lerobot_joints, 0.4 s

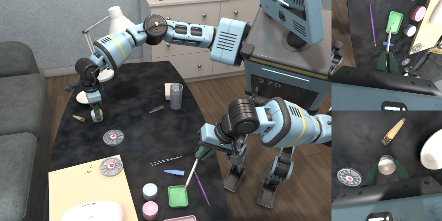R joints -26 125 27 50 -51 72 -165, 555 -643 40, 0 -1 -100, -57 -82 1, 46. L joints 122 -6 -65 54 -99 82 89, 629 -132 138, 8 -44 -89, 51 -75 42, 6. Torso joints 241. Camera 1162 55 776, -66 -39 -64, -51 86 0
{"right_j1.pos": -25.6, "right_j2.pos": 125.0, "right_j3.pos": 26.6, "right_j4.pos": 50.5, "right_j5.pos": -51.4, "right_j6.pos": 71.8, "right_j7.pos": -164.9, "right_grip.pos": 42, "left_j1.pos": 122.4, "left_j2.pos": -6.1, "left_j3.pos": -65.5, "left_j4.pos": 53.5, "left_j5.pos": -98.7, "left_j6.pos": 82.3, "left_j7.pos": 88.6, "left_grip.pos": 6, "t1.pos": 240.8}

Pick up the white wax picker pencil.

{"right_j1.pos": -25.9, "right_j2.pos": 126.0, "right_j3.pos": 23.4, "right_j4.pos": 50.4, "right_j5.pos": -48.3, "right_j6.pos": 69.6, "right_j7.pos": -140.7, "right_grip.pos": 33, "left_j1.pos": 122.4, "left_j2.pos": -6.3, "left_j3.pos": -65.5, "left_j4.pos": 53.1, "left_j5.pos": -98.7, "left_j6.pos": 82.2, "left_j7.pos": 88.4, "left_grip.pos": 0, "t1.pos": 240.8}
